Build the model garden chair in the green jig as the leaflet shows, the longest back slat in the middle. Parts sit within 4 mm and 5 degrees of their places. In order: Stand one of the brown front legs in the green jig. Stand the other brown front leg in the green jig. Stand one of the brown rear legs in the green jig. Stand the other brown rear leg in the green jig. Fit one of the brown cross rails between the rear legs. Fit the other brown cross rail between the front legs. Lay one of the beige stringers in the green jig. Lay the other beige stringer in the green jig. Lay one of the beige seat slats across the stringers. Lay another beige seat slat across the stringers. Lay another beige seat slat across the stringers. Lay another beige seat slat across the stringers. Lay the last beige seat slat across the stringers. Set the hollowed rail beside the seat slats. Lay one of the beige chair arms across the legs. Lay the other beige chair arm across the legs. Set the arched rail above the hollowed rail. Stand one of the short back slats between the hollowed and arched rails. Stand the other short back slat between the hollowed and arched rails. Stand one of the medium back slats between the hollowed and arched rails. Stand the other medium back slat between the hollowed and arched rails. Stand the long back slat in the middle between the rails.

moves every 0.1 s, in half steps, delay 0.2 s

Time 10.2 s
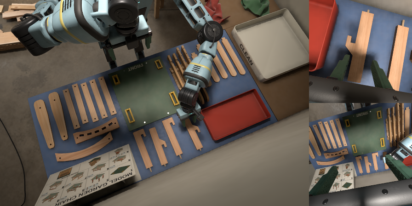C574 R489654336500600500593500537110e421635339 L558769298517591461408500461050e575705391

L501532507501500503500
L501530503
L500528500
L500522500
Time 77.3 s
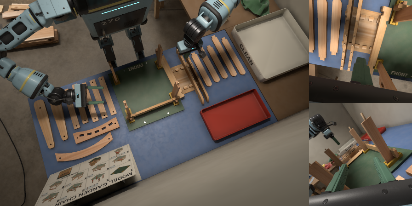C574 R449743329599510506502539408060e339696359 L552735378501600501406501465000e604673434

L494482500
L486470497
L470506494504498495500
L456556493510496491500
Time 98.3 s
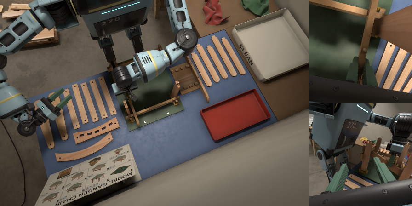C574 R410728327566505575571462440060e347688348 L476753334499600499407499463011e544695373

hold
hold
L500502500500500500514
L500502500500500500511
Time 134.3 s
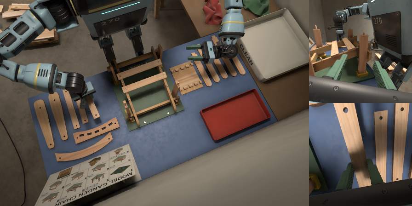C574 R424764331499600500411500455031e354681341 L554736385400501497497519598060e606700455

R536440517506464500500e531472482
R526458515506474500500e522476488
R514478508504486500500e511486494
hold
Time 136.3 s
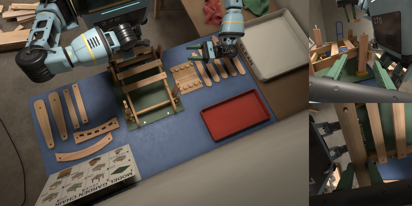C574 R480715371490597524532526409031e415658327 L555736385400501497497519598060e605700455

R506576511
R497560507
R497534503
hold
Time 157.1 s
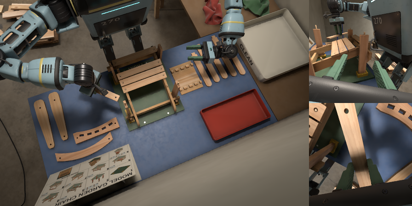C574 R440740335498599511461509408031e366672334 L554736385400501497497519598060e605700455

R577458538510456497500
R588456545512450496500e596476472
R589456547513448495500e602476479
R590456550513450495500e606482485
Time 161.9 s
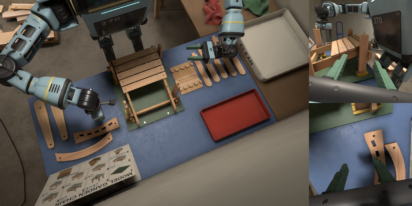C574 R444752308500600501537501407058e373679330 L554736385400501497497519598060e605700455

R476558436
R486544460
R495524481
hold
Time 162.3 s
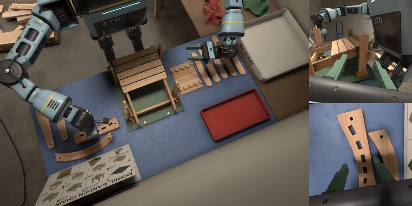C574 R435766289500600500537500407058e374684329 L554736385400501497497519598060e605700455

hold
hold
hold
R501516503
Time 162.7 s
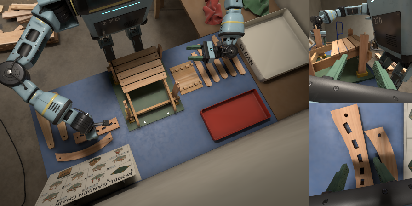C574 R435768288500600500537499407058e375686329 L554736385400501497497519598060e605700455

R501532503
R501538503
R502534501
R501530498
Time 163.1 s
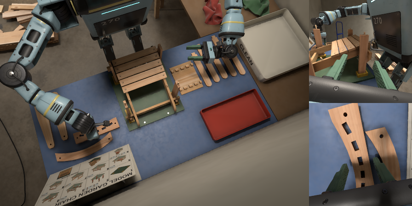C574 R435773288500600500537500407058e376688329 L554736385400501497497519598060e606700455

R500526500
R500516500
hold
hold
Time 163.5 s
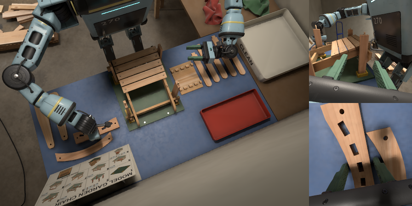C574 R435779288500600500537500407058e378691328 L554736385400501497497519598060e606700455

R500500500498500499460
R500500500498500499460
R499500502500500500460
R500500500500500500460
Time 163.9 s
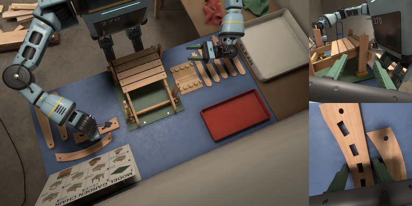C574 R435779288501600499537499407048e378691328 L554736385400501497497519598060e605700455

R500496500500500500490
R500480500500500500490
R500460500500500500490
R499438502
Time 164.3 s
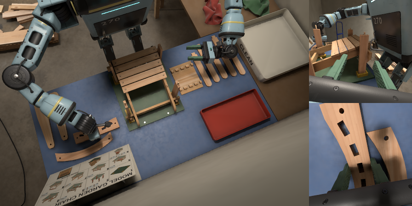C574 R435778288500600499537499407044e377691328 L554736385400501497497519598060e605700455

R500420506
R502408512e485454505
R503402514
R506404518504500502500
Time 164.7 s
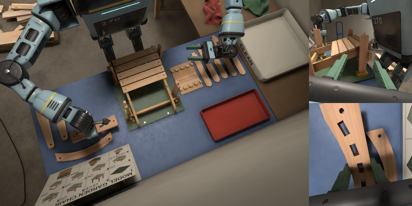C574 R435764289501600499537498407044e374686329 L554736385400501497497519598060e606700455

R506414518
R505432513503502503500
R504452510
R504476506502500501500
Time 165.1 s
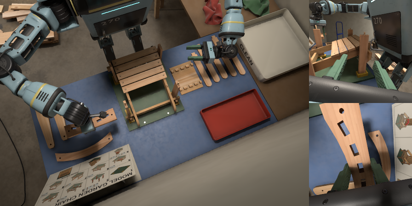C574 R436745292500600500537500407044e371677331 L555736385400501497497519598060e606700455

R501492503
hold
hold
R505476509502500501500
R510450517504500502500
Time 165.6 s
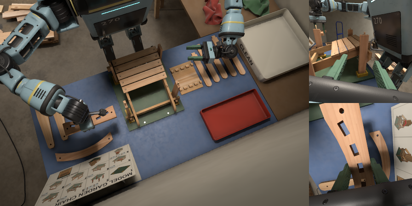C574 R437739294499600501537501407044e371674331 L554736385400501497497519598060e606700455

R516424528506502502500e510460502
R523410538507502503500
R534408549509502504500
R545420559510500506500
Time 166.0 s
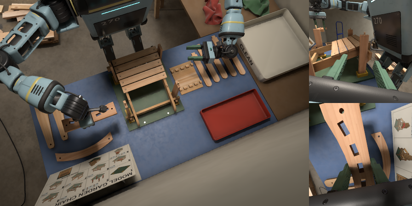C574 R439729297499600504536504407044e372670331 L554736385400501497497519598060e605700455

R560436570508500506500
R572458577509500504500
R578484578510500502500e562478486
R581504577510500502500e570484488
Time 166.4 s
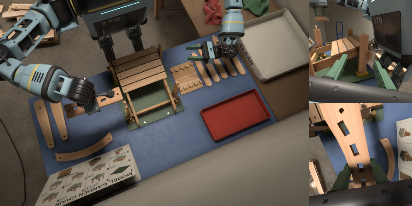C574 R449711310495599510535511407044e380661330 L554736385400501497497519598060e605700455

R584520574507500503500e579494487
R585534567507500503500e585506487
R586544559510498502500e584516489
R587550551511498500500e587524493
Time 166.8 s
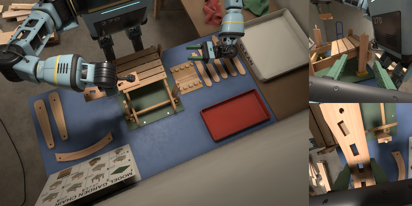C574 R467711327493598516535518408044e395658327 L554736385400501497497519598060e605700455

R589558536508498501500e592532497
R589562519506498500500e596536503
R585570498
R574570477503500499500
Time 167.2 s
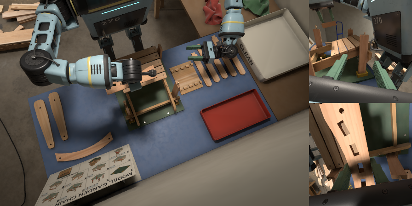C574 R487722337491597523536525410044e416663326 L554736385400501497497519598060e605700455

R554568468
R534560469498500499500
R517550481
R504542491
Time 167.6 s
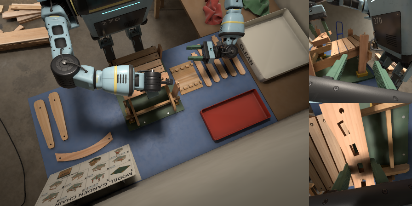C574 R503737334490596526536528411044e433673327 L555736385400501497497519598060e605700455

R500524496
hold
hold
R500500500
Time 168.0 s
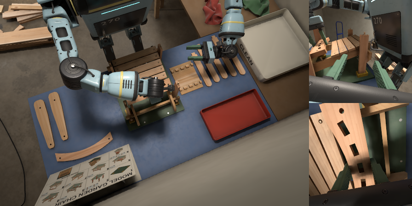C574 R505746332490596525536527411044e436678328 L554736385400501497497519598060e605700455

hold
R498508504
R500516506501500498500
R498520506
R498518506
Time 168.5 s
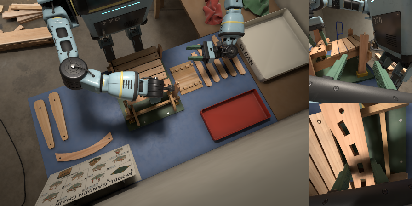C574 R505747332490596525536527411044e436679328 L554736385400501497497519598060e605700455

R498518506
R498518506
hold
R500504500
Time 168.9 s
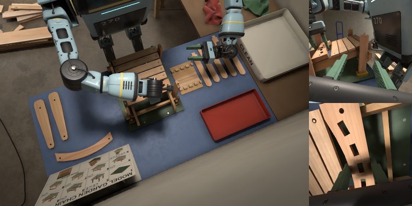C574 R504752333491596525536527411044e435681328 L554736385400501497497519598060e605700455

hold
hold
R500502500500500500514
R500502500500500500511
hold
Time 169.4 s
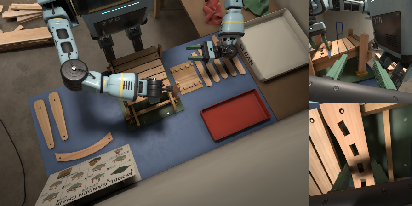C574 R504752334491596525536526411044e435682328 L554736385400501497497519598060e605700455

hold
R500496500
R502478494
R500458489
R483450493500498500500
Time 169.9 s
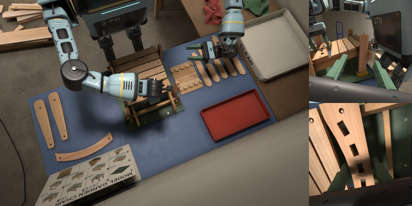C574 R504752334491596525536527411055e435682328 L554736385400501497497519598060e605700455

R461452499500494500500
R429460503501486498500e429466484
R404472508502476494515e406472481
R390484511503466493500
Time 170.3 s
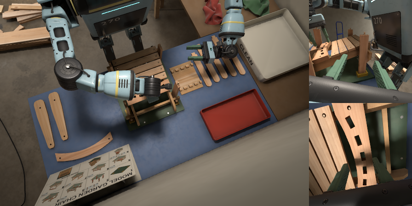C574 R501743332490596525538526411055e431676326 L555736385400501497497519598060e605700455

R383494510503460493500
R383500506504456491500
R383512500504456491500
R385522492501456492500e390512515
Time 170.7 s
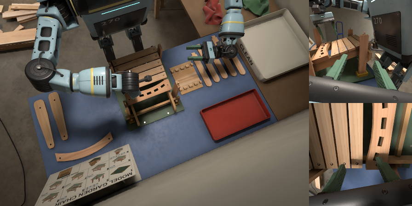C574 R478738335490597523559525423070e407672323 L554736385400501497497519598060e606700455

R388530482501456492500e396514522
R396540475500456489500e397520529
R399548467500458489500e404526534
R403550462497458490500e411524539
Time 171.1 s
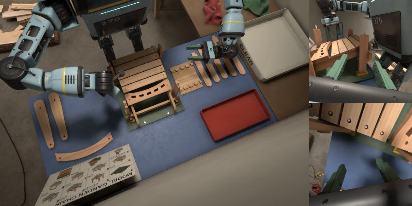C574 R452742333490597521583520448070e383675327 L554736385400501497497519598060e605700455

R405556459495458491500e422526542
R407556458495458491500e428522544
R405556459495458491500e431520547
R402550466493458491500e430518555
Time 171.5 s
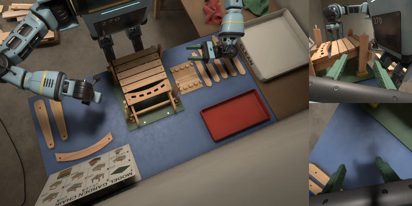C574 R430754326492598516597511477070e363681335 L554736385400501497497519598060e605700455

R398540475491458490500e428512565
R393532486489458489500
R390524500489460491500
R390512511490466494500
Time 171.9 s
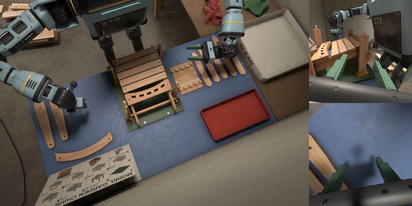C574 R408765318495599509600504509070e347685348 L555736385400501497497519598060e605700455

R397508518491476496500
R419512519494486498500
R446516515498494499500
R474510506
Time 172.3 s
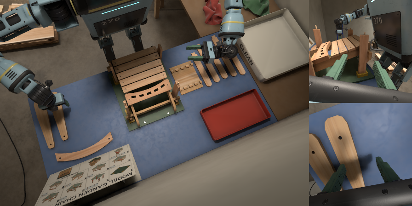C574 R384768321500600501594500533070e332686369 L554736385400501497497519598060e605700455

R493504501
R500500500
hold
R500502500
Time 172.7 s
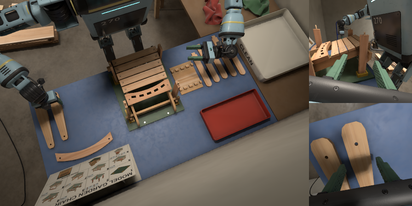C574 R377771323500600500593500536070e329686375 L554736385400501497497519598060e605700455

R500512500500498500500
R499526502
R499530502
R497528501
R500526500
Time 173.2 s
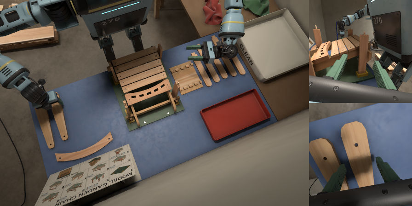C574 R377773323500600500593500536070e330686374 L554736385400501497497519598060e605700455

R500522500
R500512500
R500504500
hold
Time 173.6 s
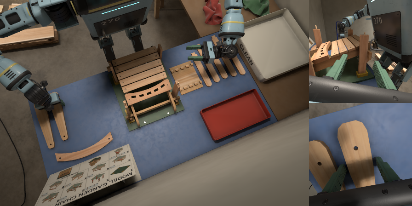C574 R377779323500600500593500537070e331687372 L554736385400501497497519598060e605700455

R500500500500500500460
R500500500500500500460
R500500500500500500460
R500500500500500500460
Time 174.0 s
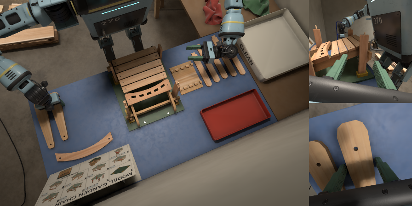C574 R377780323500600500593500536060e331687371 L554736385400501497497519598060e605700455

R500496500500500500490
R503478499500500500490
R511458500500500500490
R534444501
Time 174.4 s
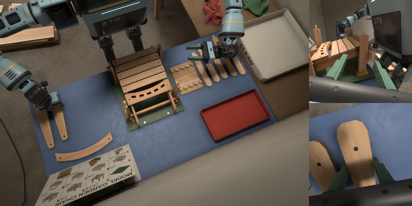C574 R377779323500600500593500536055e331687372 L554736385400501497497519598060e605700455

R558438502
R578440504
R590444507503500499500
R597446507
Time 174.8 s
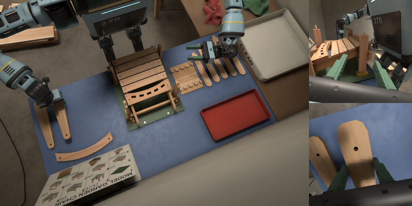C574 R386766323500600500593500536055e331686371 L554736385400501497497519598060e605700455

R596448507e540486434
R597448512e544478434
R594446513501500498500e553478435
R591448516e556480438
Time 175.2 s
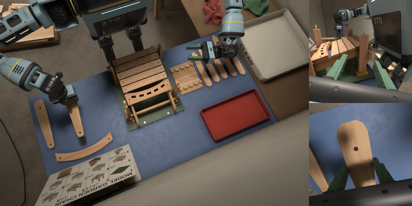C574 R407755325500600501593499536055e338684359 L554736385400501497497519598060e605700455

R586450518e556476443
R567458517
R545470512501498498500
R524482505
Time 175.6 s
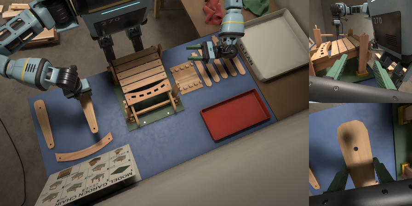C574 R427744328501600501593499536055e350679345 L554736385400501497497519598060e605700455

hold
hold
hold
R518486509
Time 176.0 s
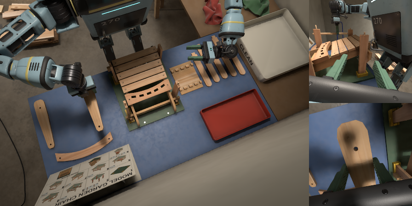C574 R431740329502600502593498537055e355677341 L554736385400501497497519598060e606700455

R540468519500502500500
R559450531
R569436543e566456466
R573432554
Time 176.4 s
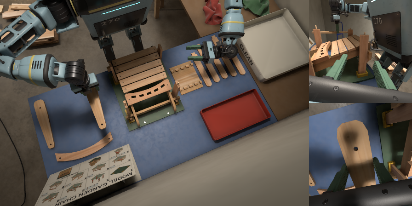C574 R437736332502600502593498536055e358676338 L554736385400501497497519598060e606700455

R573434560500498500500
R576442563
R582448564e597448479
R589460562e610454485
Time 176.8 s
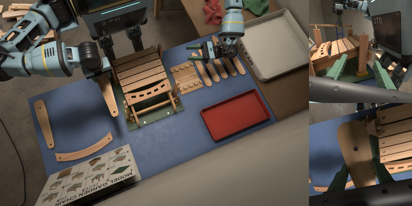C574 R453721344501600501593498537055e374666331 L554736385400501497497519598060e605700455

R595468558e615462493
R600478556e618466501
R604482553e621472511
R605488550e621482517 Le501494498
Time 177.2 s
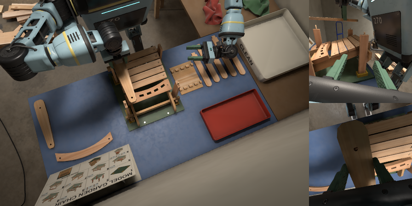C574 R471713355501600501593498537055e398656328 L554736385400501497497519598060e605700455

R605494545498498499500e616490524
R607498544498498499500e616492534
R608508542e611502539
R605512539498500499500e603506544
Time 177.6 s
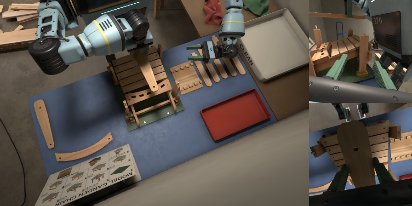C574 R497710368501600501593499537055e425651331 L554736385400501497497519598060e606699455

R596520535e590514544
R572532525e571524533
R546532515e542518519
R520522504
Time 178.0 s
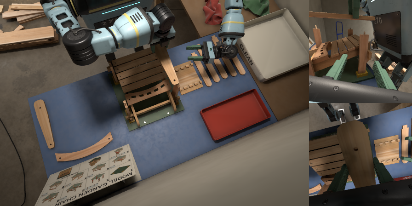C574 R519714376500600500593500537055e449653341 L555736385400501497497519598060e606700455

hold
hold
hold
R501506498
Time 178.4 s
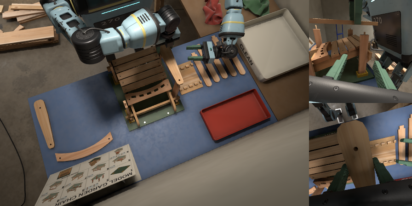C574 R523718377501600500593499537055e454655343 L554736385400501497497519598060e606699455

R499510497
R499516497
R500518500
R499518502
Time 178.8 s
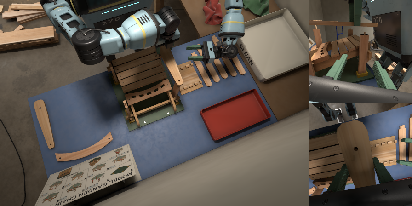C574 R523719377501600500593499537055e454656343 L555736385400501497497519598060e606699455

R498514504
R499514502
R500514500
R500516500
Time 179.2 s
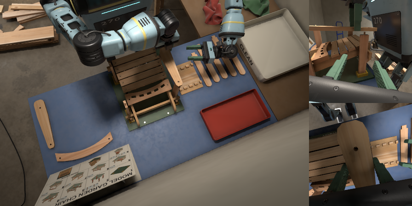C574 R523723377501600500593499537055e455658343 L554736385400501497497519598060e606699455

R500518500
hold
R501502498
hold
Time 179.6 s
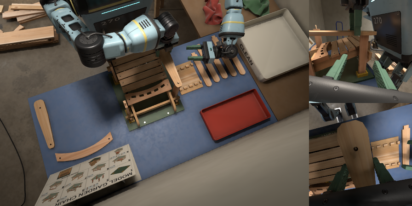C574 R523727377501600500593499537055e455659342 L554736385400501497497519598060e606699455

hold
R500500500500500500514
R500500500500500500511
hold
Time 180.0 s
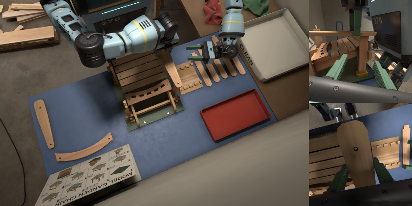C574 R523727377501600500593499537055e455660342 L554736385400501497497519598060e606699455

hold
R500496500
R498478499
R493460497
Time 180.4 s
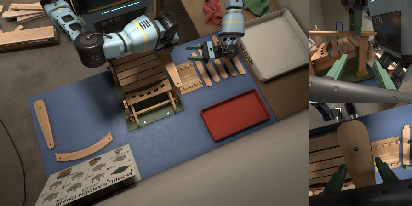C574 R523727377501600500593499537066e455660342 L554736385400501497497519598060e606699455

R474458485500502500500
R451468471500508500504
R429484456501518498500e423482460
R414502447503528497500e404488454
